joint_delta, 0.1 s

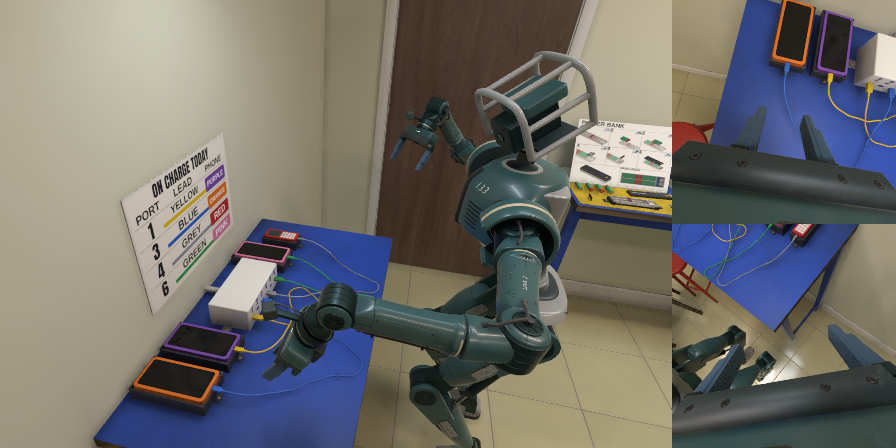R joints 39 70 4 133 -73 97 6, 338 -254 259, 37 44 -82, 77 -64 0, 110. L joints 78 86 -69 81 -89 65 -5, 500 583 158, 55 0 -83, 1 -100 1, 45. Torso joints 316. Base. Camera 289 1052 782, 18 -83 -52, -97 -24 4

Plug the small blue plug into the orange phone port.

done
